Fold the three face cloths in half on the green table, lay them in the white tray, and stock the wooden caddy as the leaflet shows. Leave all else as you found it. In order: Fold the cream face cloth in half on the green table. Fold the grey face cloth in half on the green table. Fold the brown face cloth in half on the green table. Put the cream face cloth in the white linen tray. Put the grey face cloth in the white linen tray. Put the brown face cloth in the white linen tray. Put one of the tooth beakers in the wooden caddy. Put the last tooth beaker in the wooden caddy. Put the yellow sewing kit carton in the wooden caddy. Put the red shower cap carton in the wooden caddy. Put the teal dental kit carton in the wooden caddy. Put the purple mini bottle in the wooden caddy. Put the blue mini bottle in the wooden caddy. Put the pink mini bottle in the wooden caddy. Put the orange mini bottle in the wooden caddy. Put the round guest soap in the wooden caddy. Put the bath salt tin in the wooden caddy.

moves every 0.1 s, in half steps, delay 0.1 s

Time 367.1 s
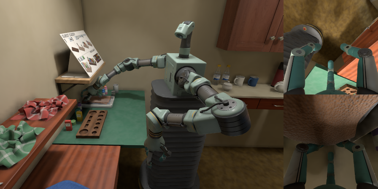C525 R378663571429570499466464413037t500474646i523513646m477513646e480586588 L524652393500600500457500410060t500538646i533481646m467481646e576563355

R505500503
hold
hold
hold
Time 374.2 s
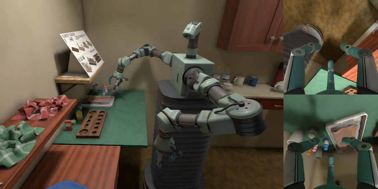C525 R444637590464593509431480431067t500458647i536521647m464521646e519561627 L536652392500600500458500409060t500538646i533481646m467481646e589563355

R516496522500504500500 B499499510
R519498525500506500500 B500499512
R519500530500506500500 B500499513
R521498529500506500500 B500498514
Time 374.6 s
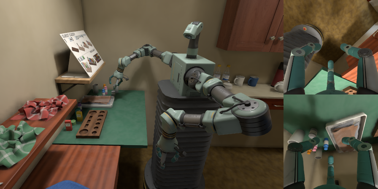C525 R444637590464593509431480431067t500458647i536521647m464521646e518561627 L539652392500600500460500408060t500538646i533481646m467481646e592563356

R524498532500508500500 B499498516
R527496536500508500500 B499498518
R529496539500510500500 B499498519
R530496542500510500500 B500498520
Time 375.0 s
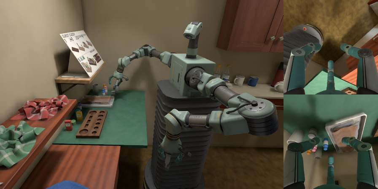C525 R444637590464593509431480431067t500458647i536521647m464521646e517562629 L545652390500600500465500406060t500538646i533481646m467481646e601563357

R531498545500510500500 B500498521
R532498547500510500500 B499498522
R534498548500510500500 B499497523
R537498550500512500500 B499497524
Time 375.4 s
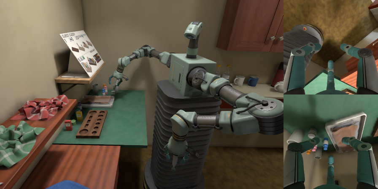C525 R444637590464593509431480431067t500458647i536521647m464521646e516564630 L552652389500600500470500405060t500538646i533481646m467481646e610563359

R539498551500512500500 B499497525
R538498553500512500500 B499498526
R537498555500512500500 B499498526
R540496554500512500500 B499497526
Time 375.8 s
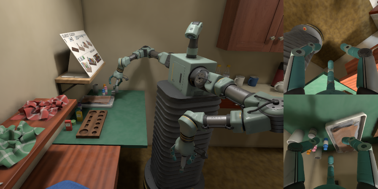C525 R444637590464593509431480431067t500458647i536521647m464521646e516565631 L559652388500600500476500403060t500538646i533481646m467481646e618563361

R539498556500512500500 B499497526
R541498556500512500500 B500497527
R540500558500512500500 B500497527
R540498554500514500500 B499497527
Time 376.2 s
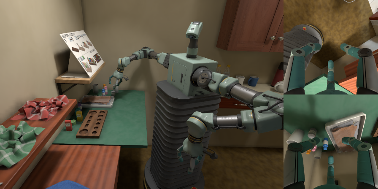C525 R444637590464593509431479430067t500458647i536521647m464521646e516568632 L568652387500600500483500401060t500538646i533481646m467481646e628563365

R538498553500514500500 B499498526
R538496553500512500500 B499498526
R538496553502512501500 B499497525
R537498550502512501500 B499497524
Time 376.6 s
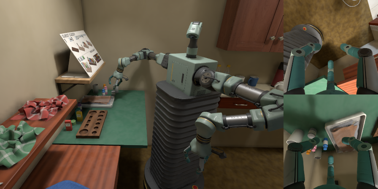C525 R444637590464593508431479431067t500458647i536521647m464521646e515572633 L578652387500600500492500400060t500538646i533481646m467481646e641564370

R537500552500512500500e550522521 B499498523
R534498548500510500500e550526521 B499498523
R533496546500510500500 B499498522
R532496543500510500500 B500497521
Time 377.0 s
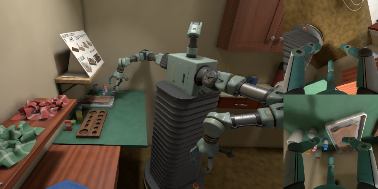C525 R444637590463593509431479430067t500458647i536521647m464521646e516576633 L585652387500600500498500400060t500538646i533481646m467481646e649563375

R530500542500510500500 B500498519
R528500539500508500500 B499498518
R525500535500508500500 B499499517
R524496532500508500500 B499498516
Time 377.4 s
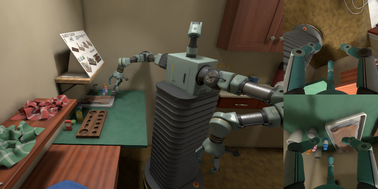C525 R444637590463593509431479431067t500458647i536521647m464521646e517579633 L591652388500600500504500400060t500538646i533481646m467481646e656564379

R522496531500508500500 B500498514
R518496527 B500499512
R515498523500504500500 B500499510
R513498518500504500500 B499499509
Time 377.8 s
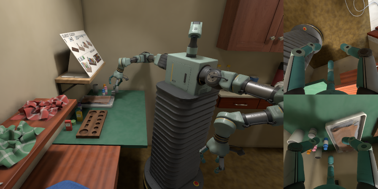C525 R444637590463593509431479431067t500458647i536521647m464521646e517580633 L596652389500600500507500400060t500538646i533481646m467481646e660564382

R512498515 B499499507
R511498514500504500500e512510504 B500500505
B500500503
R504498504
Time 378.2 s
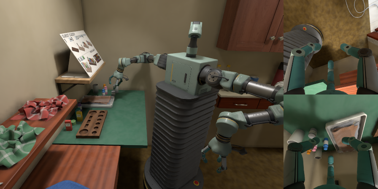C525 R444637590464593509431479431067t500458647i536521647m464521646e517581633 L598652389500600500509500400060t500538646i533481646m467481646e662564383

hold
hold
hold
R501500521500502500500t500499500i501501500m499501500
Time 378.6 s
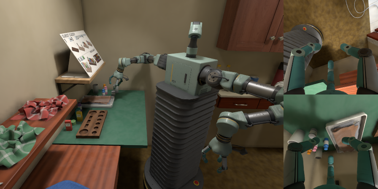C525 R444637591464593509431480431067t500458647i536521647m464521646e517582633 L598652389500600500509500400060t500538646i533481646m467481646e662564383

R496504543501506498500
R494508575502510496500e528516507
R489512597502512496500
R488514613502514496500
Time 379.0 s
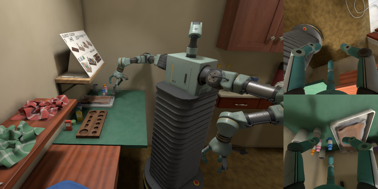C525 R444638598465593511428481433069t500458647i537522647m463521646e520583634 L598652389500600500509500400060t500538646i533481646m467481646e662564383

R488516617502514496500e530516506
R490518618502516496500e521512504
R489520615502516496500e515516501
R492526614502518496500e509512500
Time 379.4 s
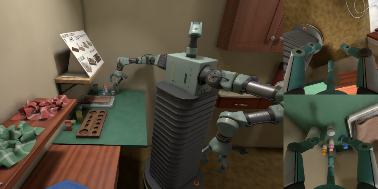C525 R441641618469594514422483440069t500458647i537522647m463521646e525586635 L598652389500600500509500400060t500538646i533481646m467481646e662564383

R494528609500518496500e505514498
R497528595499516497500
R499522573501512498500
R501512543500508500500
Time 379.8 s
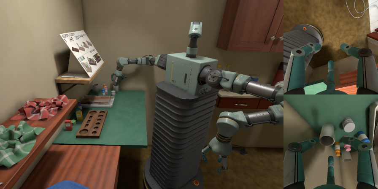C525 R440647637473595517416485448069t500458647i537522647m463521646e526588634 L598652389500600500509500400060t500538646i533481646m467481646e662564383

R502502519
hold
R502496501
hold
Rt500498500i501501500m498501500
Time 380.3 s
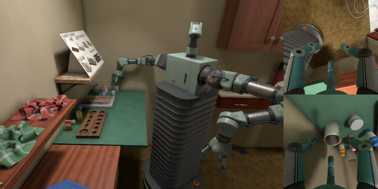C525 R440648640473595518415485450069t500458647i537522647m463521646e526588634 L598652389500600500509500400060t500538646i533481646m467481646e662564383

R498506499502500501500
R496516498
R494530499i501500500
R494538499e489512495
R497546501e492518494
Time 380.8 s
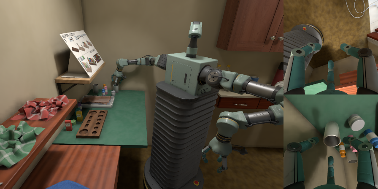C525 R439651640473595518415485450072t500456647i538522647m462522646e525589634 L598652389500600500509500400060t500538646i533481646m467481646e662564383

R500546500e492518494
R502540501e494514495
R503530499e497510496
R503518499
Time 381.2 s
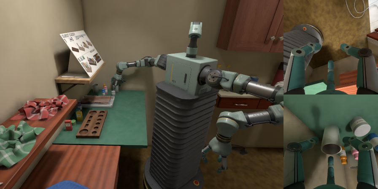C525 R439658640473595518415485450072t500456647i538522647m462522646e524591633 L598652389500600500509500400060t500538646i533481646m467481646e662564383

hold
hold
hold
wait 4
R501496498
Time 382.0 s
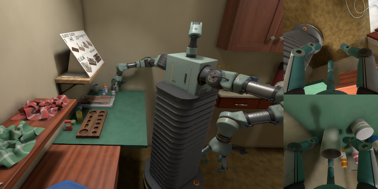C525 R439661640473594518415485450072t500456647i538522647m462522646e524592633 L598652389500600500509500400060t500538646i533481646m467481646e662564383

hold
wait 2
Rt500504500i496498500m503498500
Rt500512500i489494500m510494500
Rt500512500m510494500
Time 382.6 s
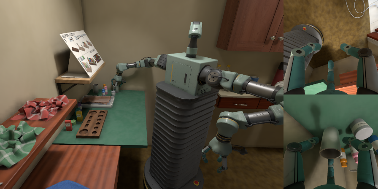C525 R439661639473594518415485450069t500458647i537521647m463522646e524592633 L598652389500600500509500400060t500538646i533481646m467481646e662564383

Rt500507500i494497500m510494500
Rt500503499i496497499m504498499
Rt500506498i491495497m508495498
Rt500510497i487492495m512493496
Rt500510497
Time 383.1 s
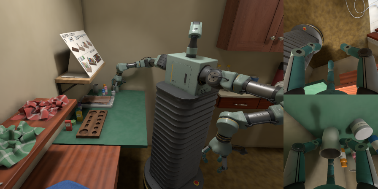C525 R439661639473595518415485450052t500466647i529517647m470517647e524592633 L598652389500600500509500400060t500538646i533481646m467481646e662564383

hold
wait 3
R503476499
R504454496
R506424487e507478508
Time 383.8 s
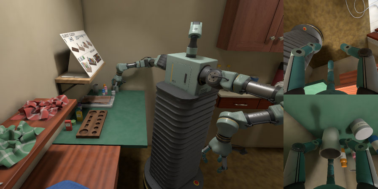C525 R439659639473594518415485450052t500466646i529517646m470517646e524591633 L598652389500600500509500400060t500538646i533481646m467481646e662564383

R510410476e507476508
R510420449500498500500e504478506
R511444420500496500500e492478503
R511470394501494498500e485482499
